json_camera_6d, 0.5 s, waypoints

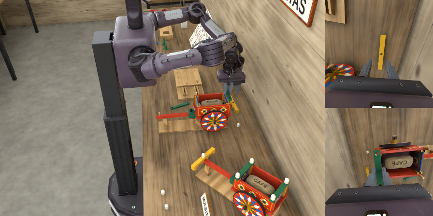R 334 -86 1591, 5 78 62, -100 8 -2, 17. L 403 -89 1777, 5 78 62, 99 -12 7, 40. Base. Camera 1153, -5 -78 -62
{"right": {"position": [0.334, -0.086, 1.591], "rotation": [0.064, 0.615, -0.786, -0.997, 0.081, -0.019], "gripper": 0.017}, "left": {"position": [0.403, -0.089, 1.777], "rotation": [-0.125, -0.612, 0.781, 0.991, -0.118, 0.066], "gripper": 0.040}, "base": [0.000, 0.000, 0.000]}

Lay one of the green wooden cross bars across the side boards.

{"right": {"position": [0.332, -0.083, 1.595], "rotation": [0.064, 0.619, -0.783, -0.997, 0.080, -0.018], "gripper": 0.000}, "left": {"position": [0.414, -0.070, 1.799], "rotation": [-0.136, -0.610, 0.780, 0.989, -0.130, 0.071], "gripper": 0.040}, "base": [0.000, 0.000, 0.000]}
